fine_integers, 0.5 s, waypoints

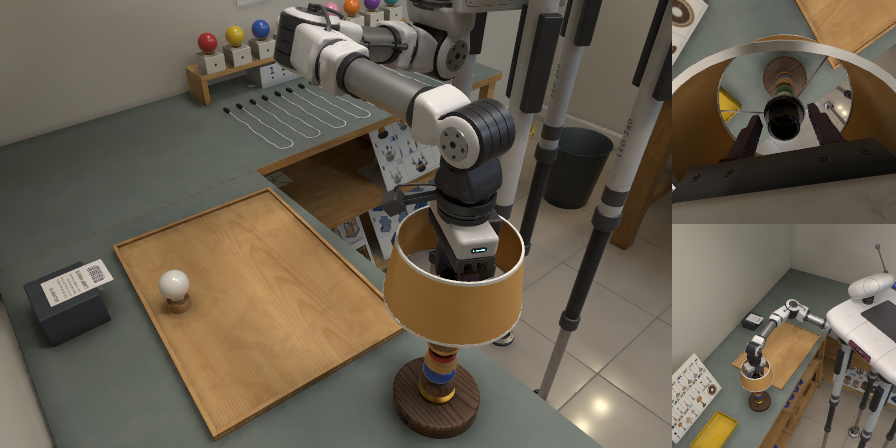R 368 538 265, 0 1 -100, 2 -100 -1, 64. Base. Camera 580 1016 762, -10 -78 -61, -99 14 -3
36798,53782,26456,-31307,-253,-39,6427,0,0,0

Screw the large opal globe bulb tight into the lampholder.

36797,53779,28995,-31309,-107,-39,6779,13,10,-2
